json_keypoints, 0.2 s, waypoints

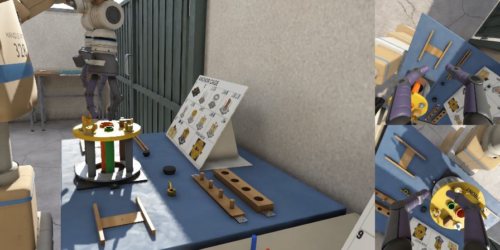R 271 -104 207, -8 -5 -100, -55 84 0, 36, tips 0 -27 146, 0 26 147. L 307 299 222, 0 0 -100, 87 50 0, 32, tips 0 25 146, 0 -24 147. Base. Camera 163 -864 367, 40 88 -24, 91 -41 3
{"right": {"points": [280.8, -97.5, 326.4, 286.2, -127.2, 207.0, 255.5, -80.5, 207.0], "thumb": [0.0, -26.8, 145.8], "index": [0.0, 25.6, 146.7]}, "left": {"points": [307.3, 299.8, 341.9, 330.1, 312.6, 221.9, 284.8, 286.3, 221.9], "thumb": [0.0, 24.7, 146.1], "index": [0.0, -24.3, 146.8]}, "base": [0.0, 0.0, 0.000]}

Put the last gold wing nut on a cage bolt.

{"right": {"points": [311.9, -127.7, 306.2, 297.2, -159.0, 188.0, 286.5, -104.4, 187.9], "thumb": [0.0, -26.9, 145.8], "index": [0.0, 25.8, 146.6]}, "left": {"points": [307.1, 299.9, 341.5, 330.0, 312.7, 221.5, 284.5, 286.5, 221.5], "thumb": [0.0, 24.1, 146.0], "index": [0.0, -24.4, 146.8]}}
